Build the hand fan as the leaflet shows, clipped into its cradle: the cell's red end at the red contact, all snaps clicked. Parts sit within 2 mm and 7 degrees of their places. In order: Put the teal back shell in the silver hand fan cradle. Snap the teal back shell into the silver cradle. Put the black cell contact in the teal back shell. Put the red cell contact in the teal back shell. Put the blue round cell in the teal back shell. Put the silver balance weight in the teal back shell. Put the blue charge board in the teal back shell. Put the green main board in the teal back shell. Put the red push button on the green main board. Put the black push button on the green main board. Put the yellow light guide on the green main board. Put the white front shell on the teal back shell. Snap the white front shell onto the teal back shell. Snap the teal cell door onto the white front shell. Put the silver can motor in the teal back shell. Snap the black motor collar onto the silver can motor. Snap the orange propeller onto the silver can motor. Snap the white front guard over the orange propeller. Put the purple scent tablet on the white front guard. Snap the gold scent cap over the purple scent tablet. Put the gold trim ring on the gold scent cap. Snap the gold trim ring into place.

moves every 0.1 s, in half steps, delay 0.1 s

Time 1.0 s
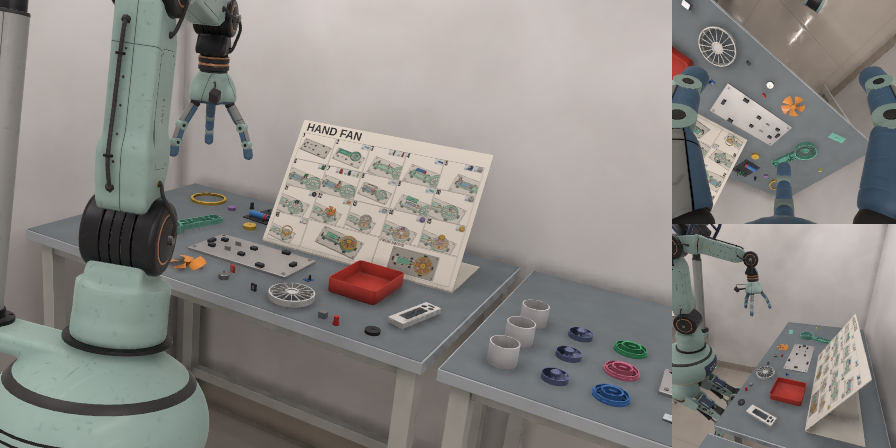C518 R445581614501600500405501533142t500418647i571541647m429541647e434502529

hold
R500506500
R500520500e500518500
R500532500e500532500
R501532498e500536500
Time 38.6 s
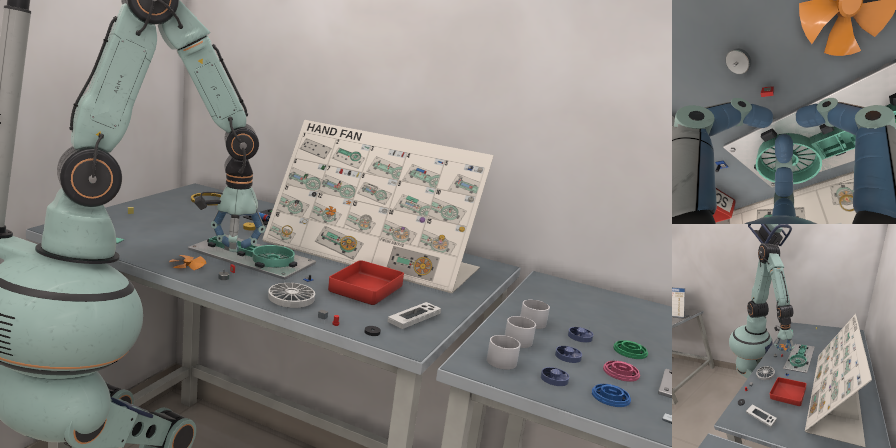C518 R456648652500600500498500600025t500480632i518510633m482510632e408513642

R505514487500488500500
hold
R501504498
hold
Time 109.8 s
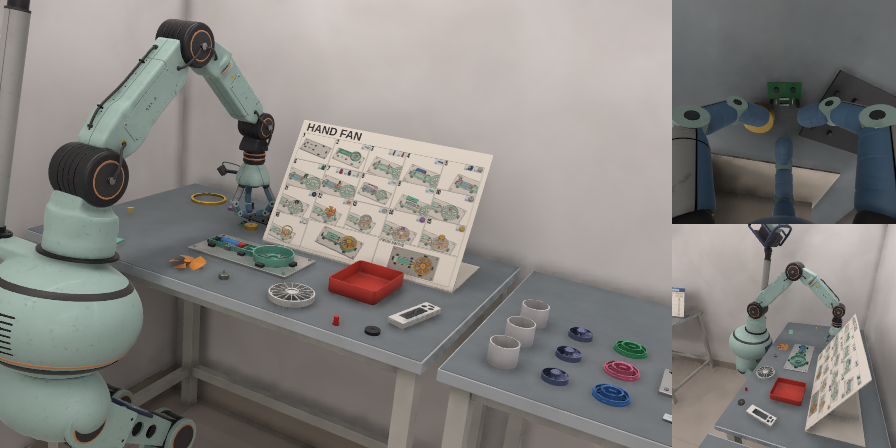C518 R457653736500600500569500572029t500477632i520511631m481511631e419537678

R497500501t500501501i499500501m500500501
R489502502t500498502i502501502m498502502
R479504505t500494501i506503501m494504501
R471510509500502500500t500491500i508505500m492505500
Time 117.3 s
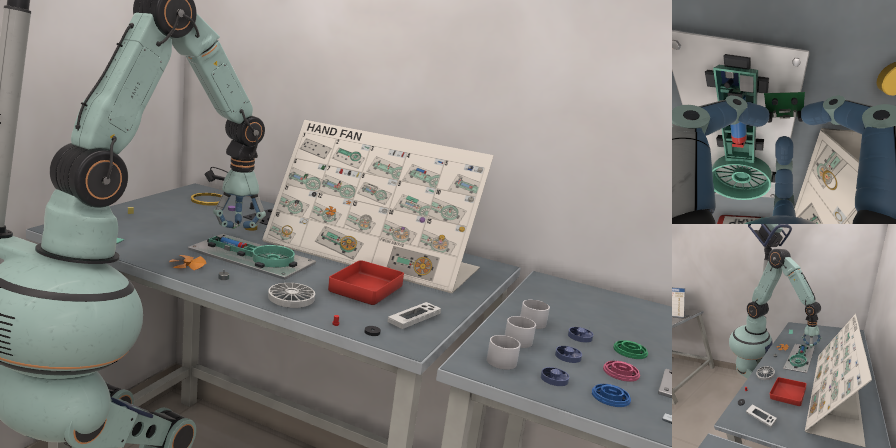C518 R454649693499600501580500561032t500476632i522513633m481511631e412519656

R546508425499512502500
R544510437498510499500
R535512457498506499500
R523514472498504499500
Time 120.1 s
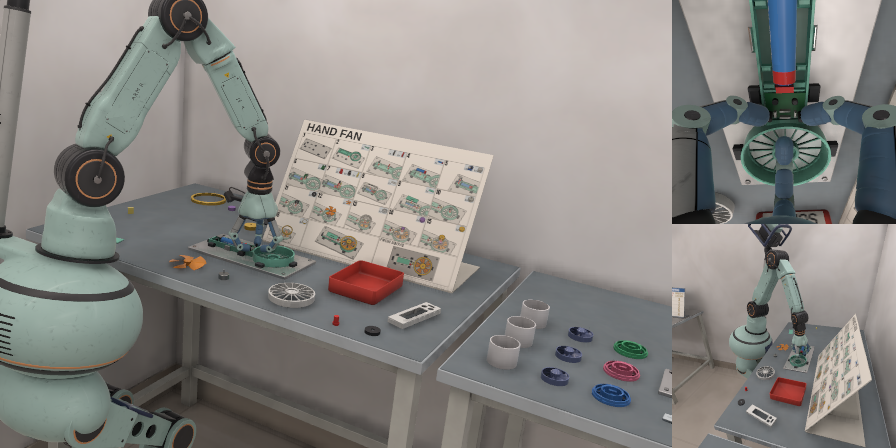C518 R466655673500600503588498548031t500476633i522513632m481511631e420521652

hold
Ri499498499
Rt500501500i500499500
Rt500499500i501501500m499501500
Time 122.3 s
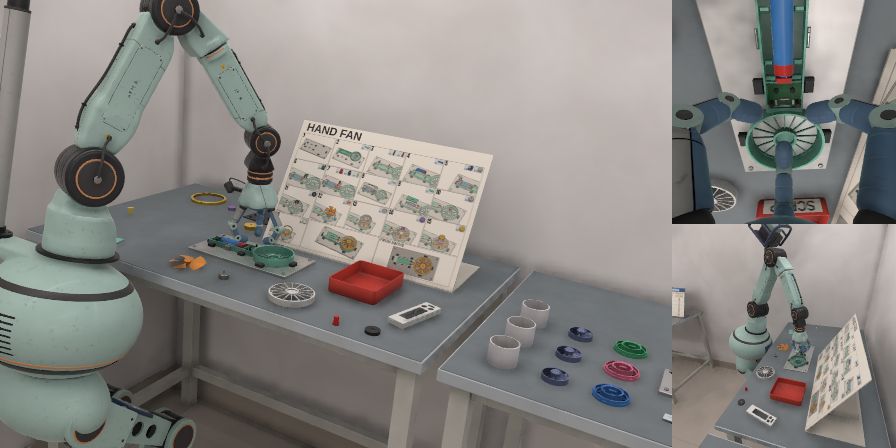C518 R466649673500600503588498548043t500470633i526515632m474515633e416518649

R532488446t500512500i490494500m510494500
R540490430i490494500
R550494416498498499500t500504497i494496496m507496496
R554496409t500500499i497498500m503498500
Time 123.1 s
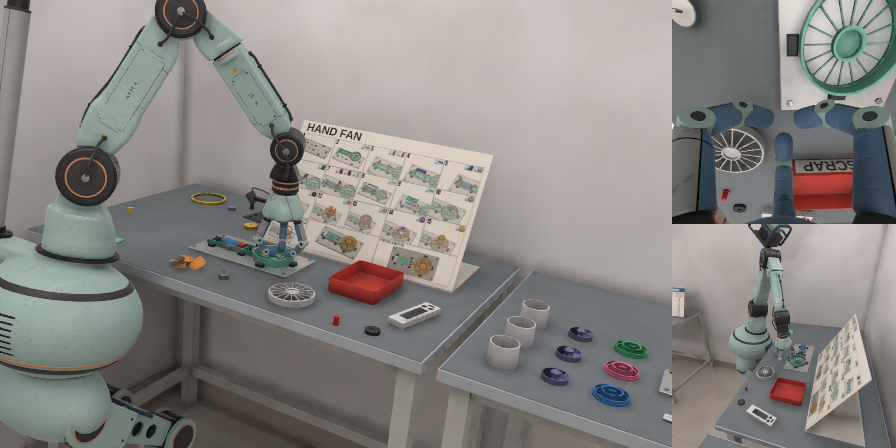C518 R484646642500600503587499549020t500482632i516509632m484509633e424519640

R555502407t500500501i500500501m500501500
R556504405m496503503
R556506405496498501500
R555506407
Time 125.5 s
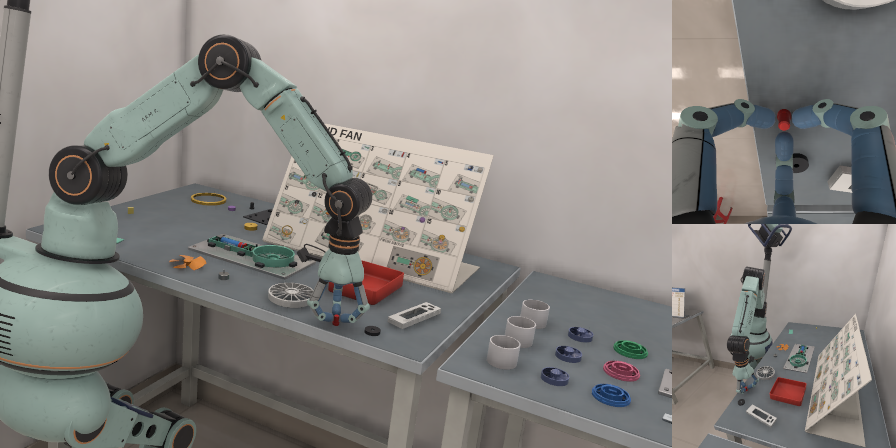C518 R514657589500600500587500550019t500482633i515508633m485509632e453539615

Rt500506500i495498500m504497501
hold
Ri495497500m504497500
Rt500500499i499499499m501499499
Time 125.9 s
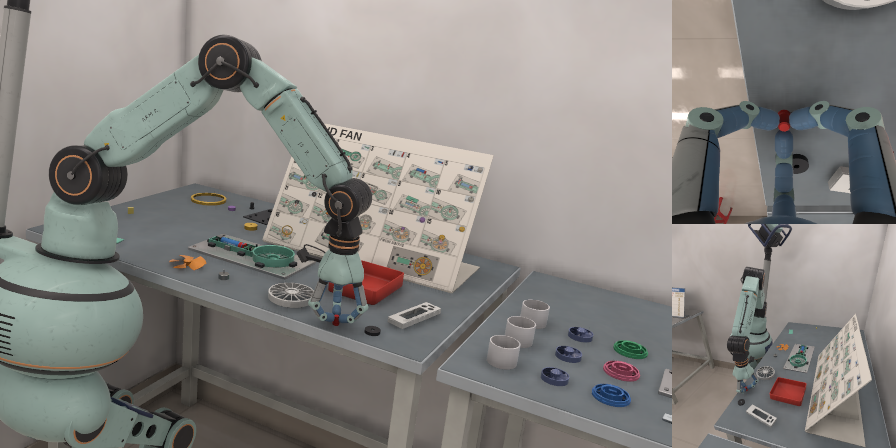C518 R514658589500600500587500550011t500487633i512507633m488507633e453539615

Rt500502498i496498497m504498497
Rt500503498i496498497
hold
Rt500502499
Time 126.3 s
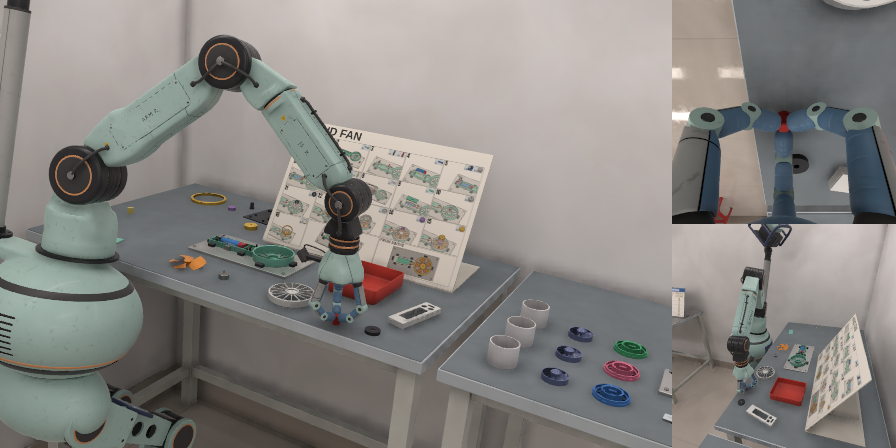C518 R514658589500600500587500550007t500488632i510506632m490506632e453539615

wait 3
R500498500
R500496500
R500490500
R500484500
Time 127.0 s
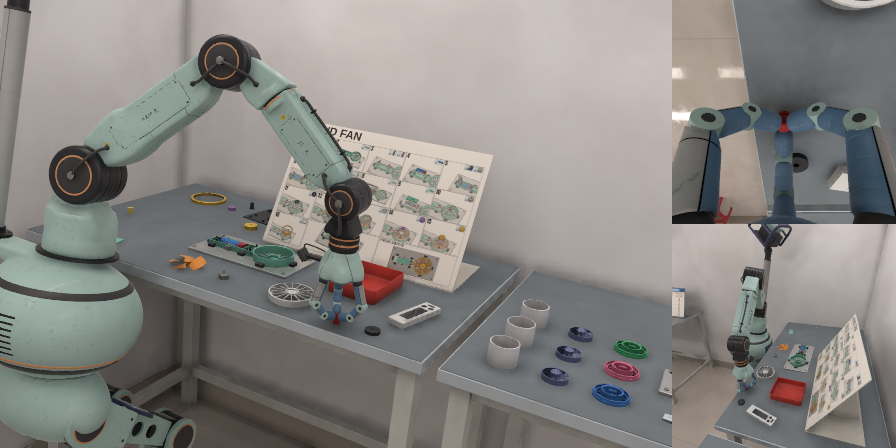C518 R514657589500600500587501550007t500488632i510506632m490506632e453539615

R500480500
R500480500
R500486500
R500492500
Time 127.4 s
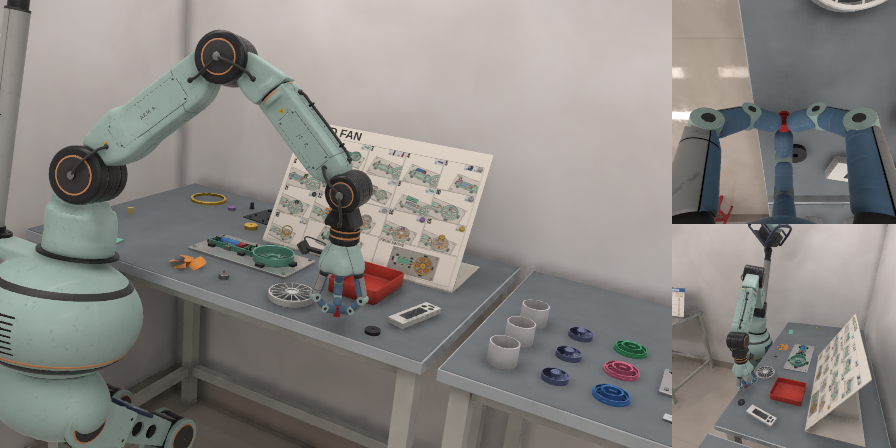C518 R514653589500600500587500550007t500488632i510506632m490506632e451537616

hold
hold
hold
R490492516500498500500
R477484534500494500500
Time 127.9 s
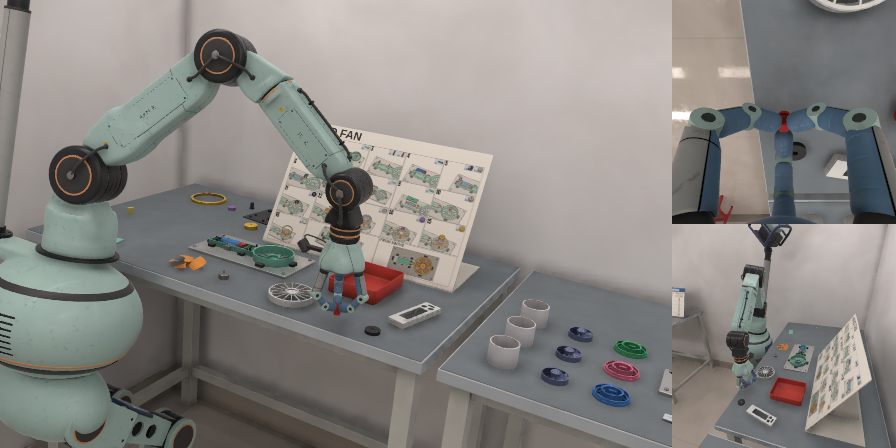C518 R514652589500600500587500550007t500488632i510506632m490506632e451536616

R464484557500492500500
R455488573500492500500
R446490585500490500500
R442490590500488500500
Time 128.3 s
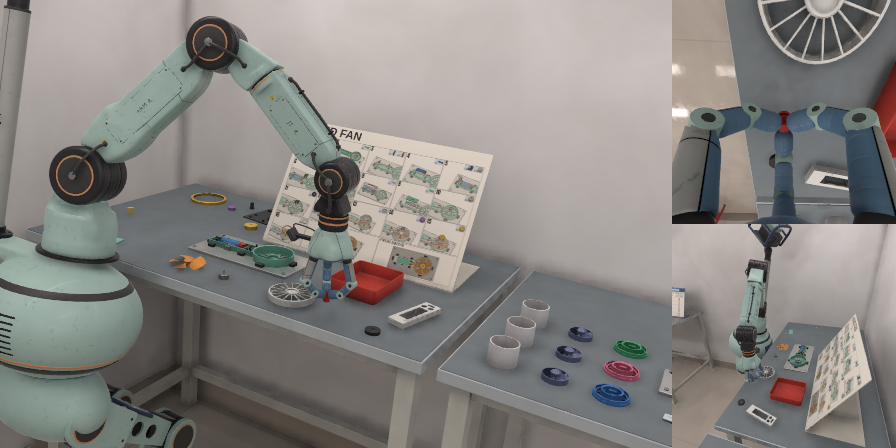C518 R507649600500600499584500554007t500488632i510506632m490506632e444530623

R441492593501488503500
R440496595501490503500
R439498593501490503500
R439496593501490503500
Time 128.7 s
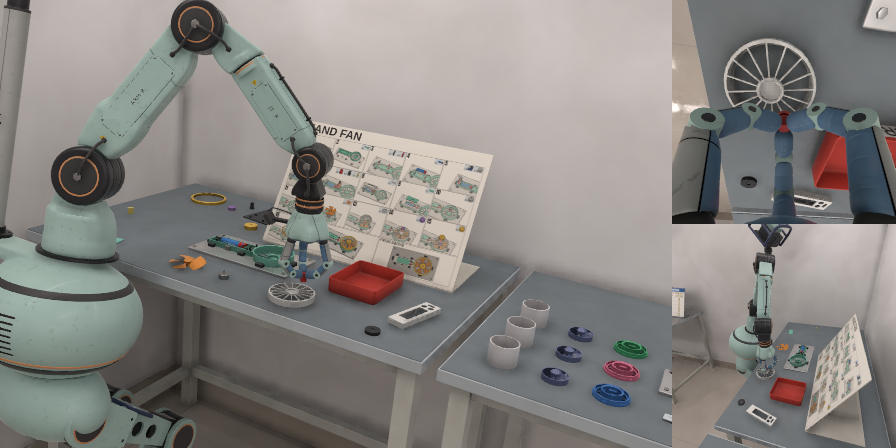C518 R495648620500600499579500561007t500488632i510506632m490506632e434523633

R440498595502490501500
R440500595502490501500
R440500595501488503500
R441502593503488503500
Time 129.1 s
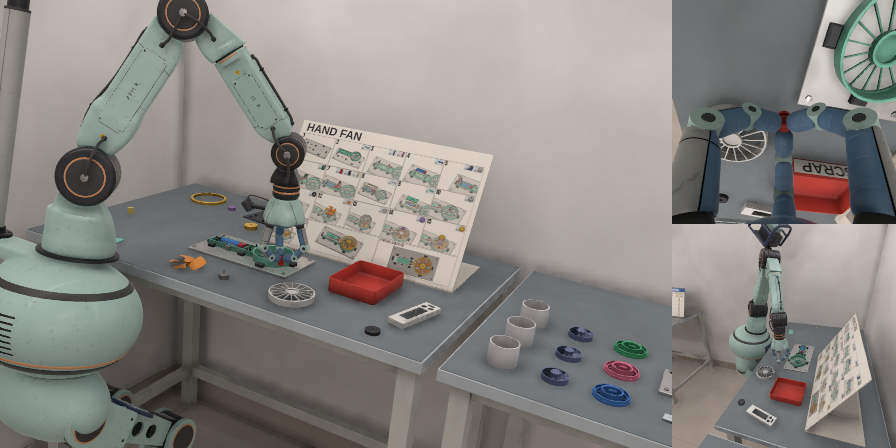C518 R482647641500600499574500567007t500488632i510506632m490506632e424519641

R440504595503490503500
R441504593502490501500
R447506583502490501500
R455510571501490503500
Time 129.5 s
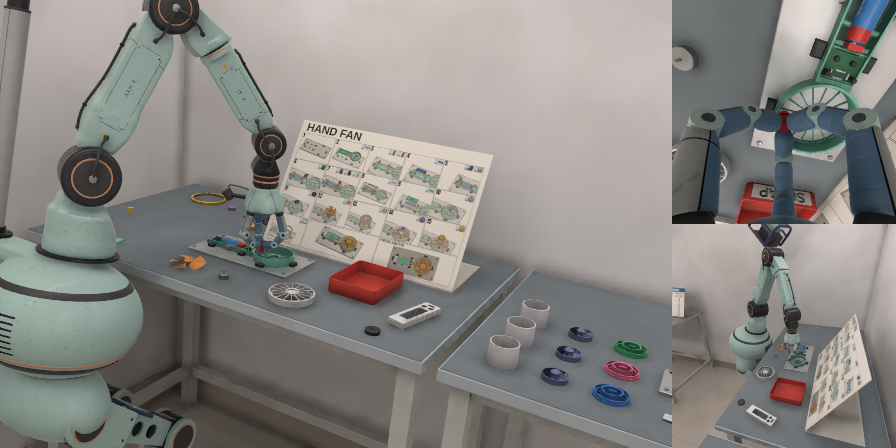C518 R469648661499600499568501573007t500488632i510506632m490506632e416517646

R468512552
R478514537502496501500
R489508517
hold
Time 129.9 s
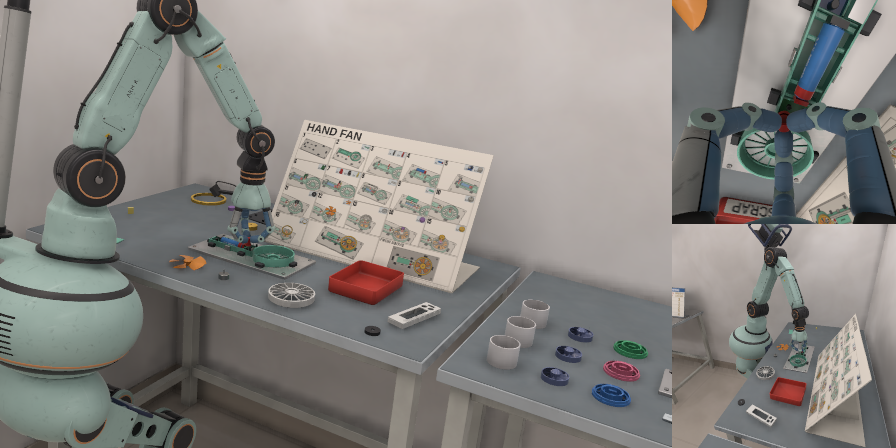C518 R461650673499600499565501576007t500488632i510506632m490506632e415518650

R502500501502500501500
hold
hold
R500506500
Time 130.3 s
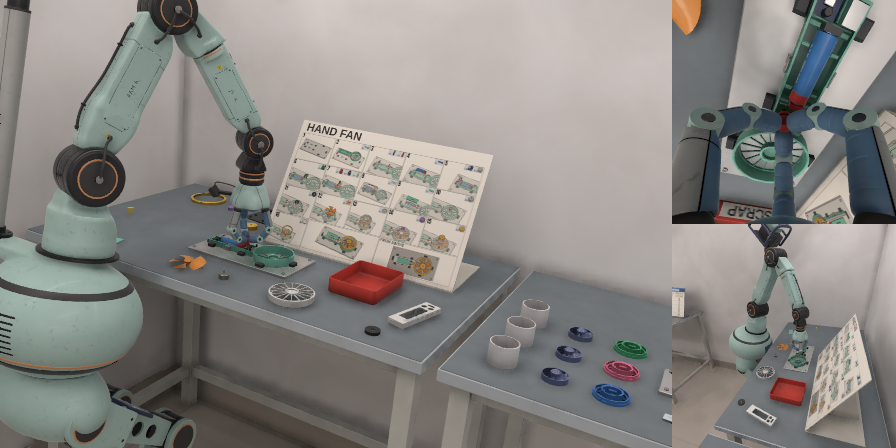C518 R461651674499600500564501577007t500488632i510506632m490506632e415518650

R500510500
R500512500
R500510500
R500506500
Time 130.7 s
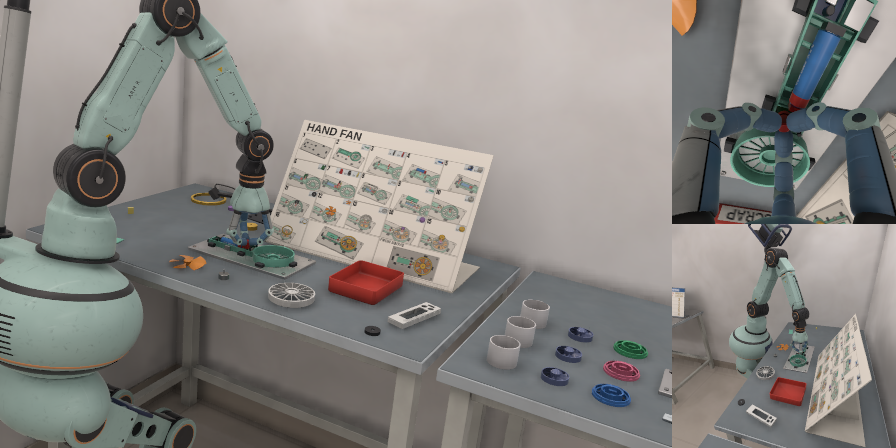C518 R461652674499600500564501577007t500488632i510506632m490506632e416519651

hold
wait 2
Rt500501499i499499499m502499499
Rt500501500i499500500m501500500
Rt500498500i502501500m498501500
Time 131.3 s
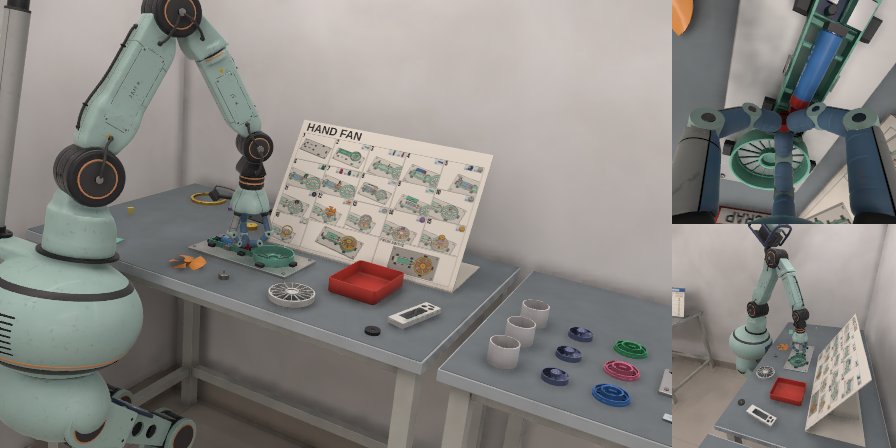C518 R461653674499600500564501577007t500488632i510506632m490506632e416519651

Rt500497500
hold
hold
Ri501501500m499501500
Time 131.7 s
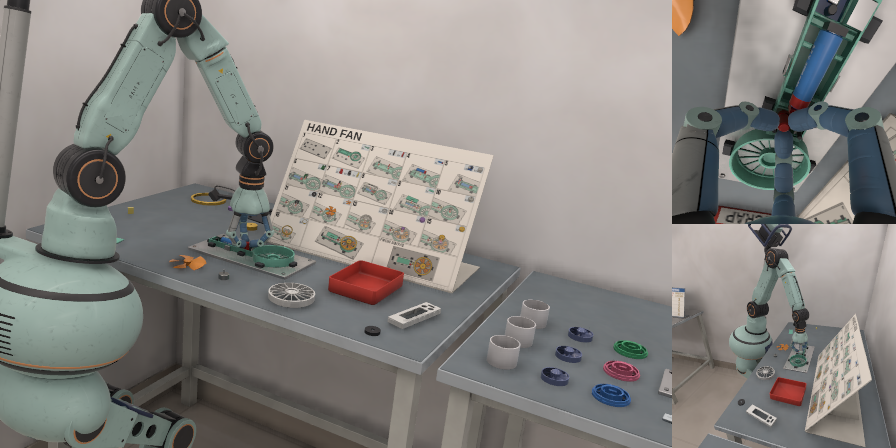C518 R461653674499600500564500577011t500486632i512507632m488507632e416519651

R500496500
R500490500t500499501i501501501
R500484500
R500478500
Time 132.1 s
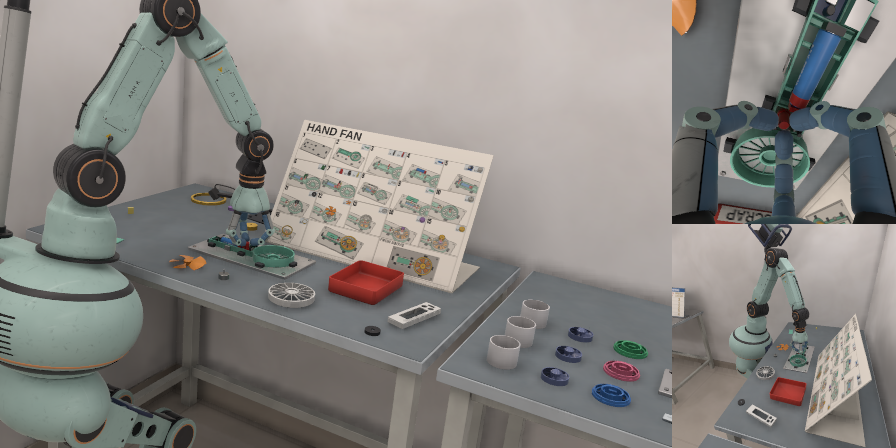C518 R461652674499600500564500577014t500485632i513508632m487508632e416519651

R500474500
R500480500
hold
hold
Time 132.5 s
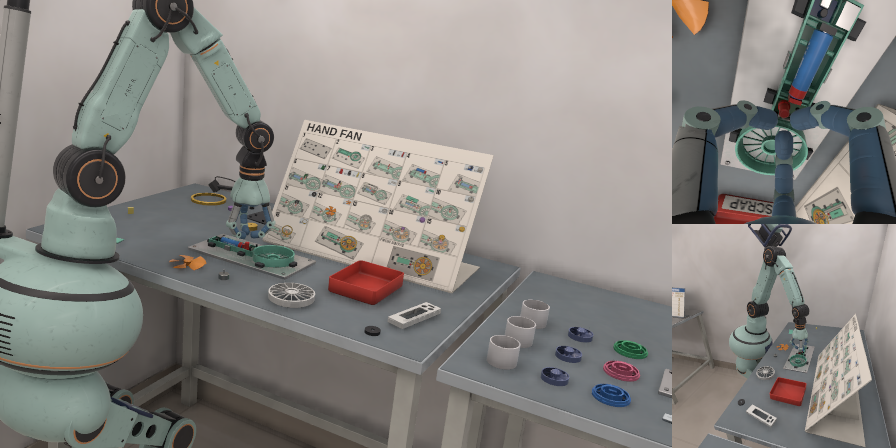C518 R461647674499600500564500577014t500485633i513508633m487508632e413517649

R500500500
hold
R497496509
R488490528500504500500
R478488549500508500500t500498500i502501500m498501501
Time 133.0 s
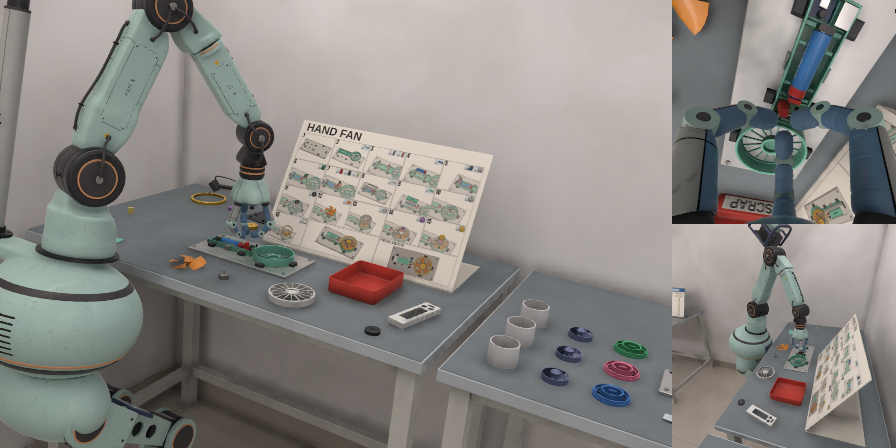C518 R460647675499600500564500577014t500485633i513508633m487508632e412517649

R470490570500512500500
R468494588500514500500
R467496603500516500500
R469500608500516500500
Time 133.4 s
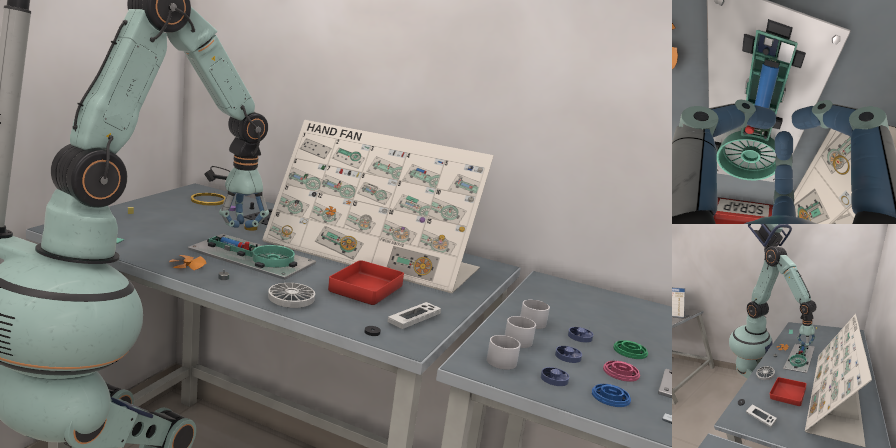C518 R455645689499600500570500571018t500483633i514509633m486508633e410517652

R473500609500516500500
R478502613502518501500
R483504611502516501500
R490504611502516501500
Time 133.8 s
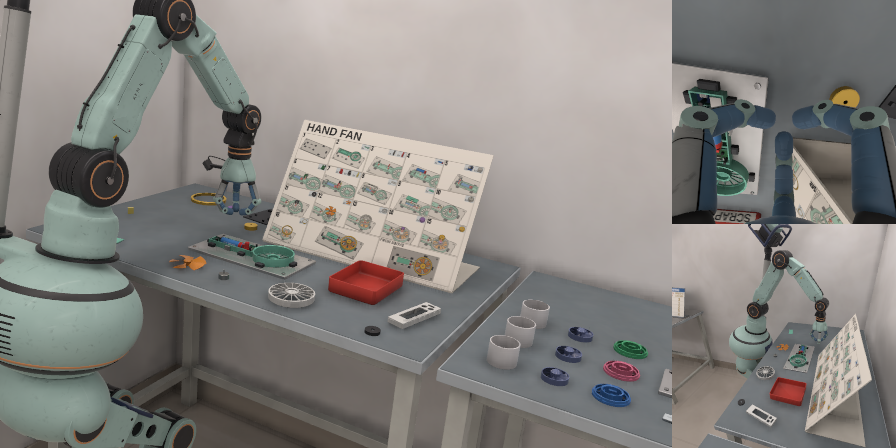C518 R449645713500600499579501562018t500483633i515509633m485509633e411522663

R496506611502516501500
R501506615502516501500
R508508613503516499500
R514510614503516499500
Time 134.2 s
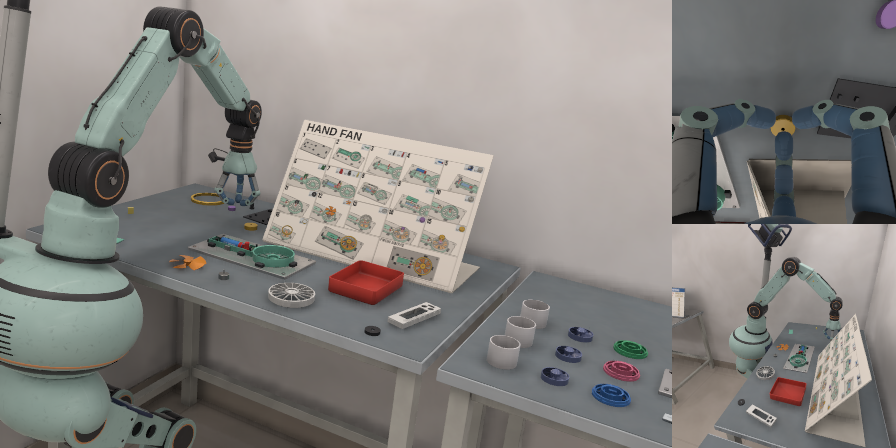C518 R448646737500600499586501552018t500483633i515509633m485509633e414532676

R517512611503516499500
R521512601500516500500
R522514591500514500500
R521516571503512499500
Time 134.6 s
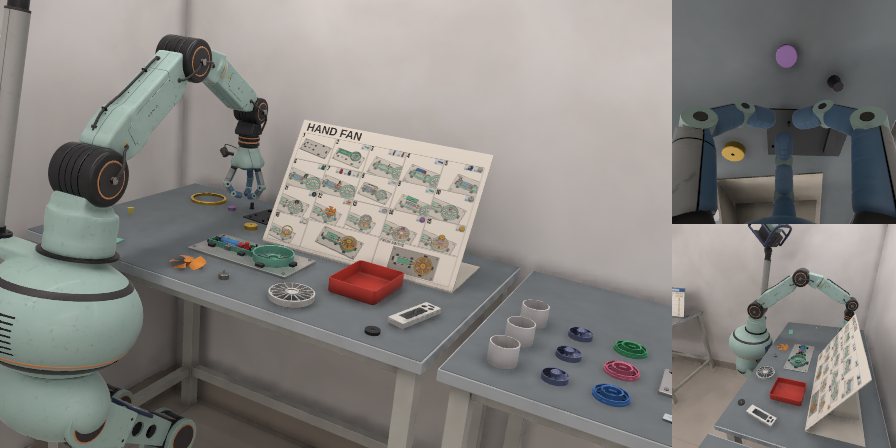C518 R451648761500600499591501541018t500483633i515509633m485509633e417549690

R516518550503508499500
R511512529503504499500
R505506510
hold
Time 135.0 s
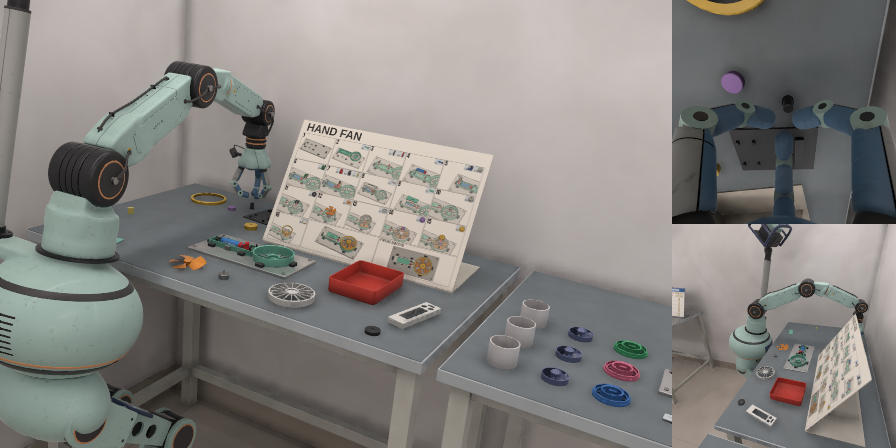C518 R455651773500600499594500534018t500483633i515509633m485509633e420563698

R500500500
hold
hold
R499510502
